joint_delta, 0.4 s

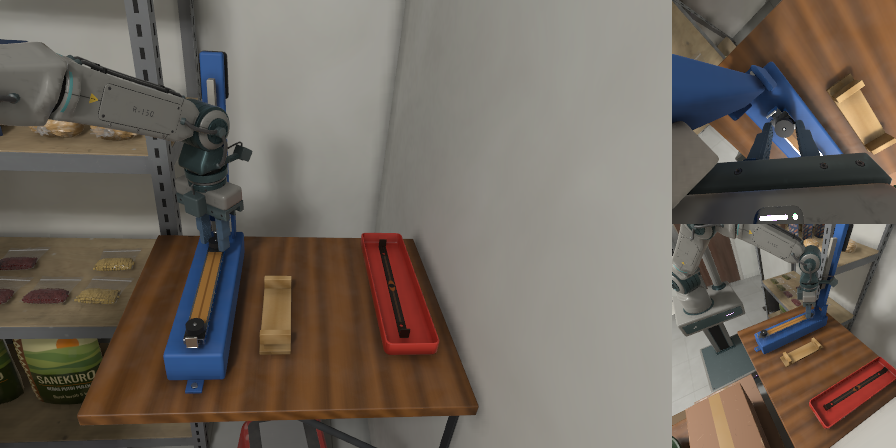R joints -31 42 18 76 -13 62 -5, 514 416 89, 2 4 -100, 82 -57 0, 32. Torso joints 469. Base. Camera 636 -306 575, 12 84 -53, 99 -10 7

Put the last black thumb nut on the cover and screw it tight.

R575534623477429539032500 B500500500
